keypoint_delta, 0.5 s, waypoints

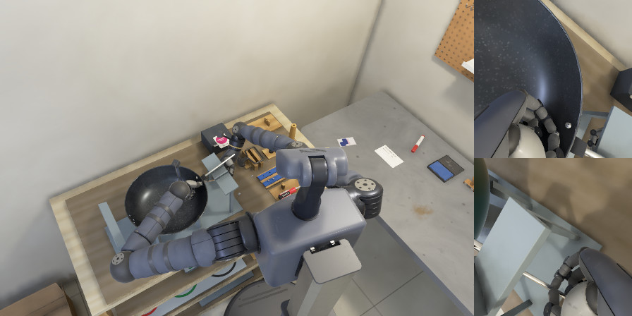R -17 1380 972, 12 39 -91, -66 72 22, 0, tips 18 42 105, 19 56 107, 7 45 63, -11 43 56, -22 42 51. L -129 1313 902, 66 52 54, 71 -66 -24, 0, tips 18 -36 106, 19 -54 108, 7 -44 65, -10 -41 59, -21 -41 53. Base. Camera 1478, 1 78 62, 100 -2 0

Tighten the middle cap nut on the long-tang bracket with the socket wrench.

R500499499499501500499501500t504523484i509470468r501499499l501499500 L499497504501497500507512477t500503500i500497500m500500501r500500500l500500500 B500500500
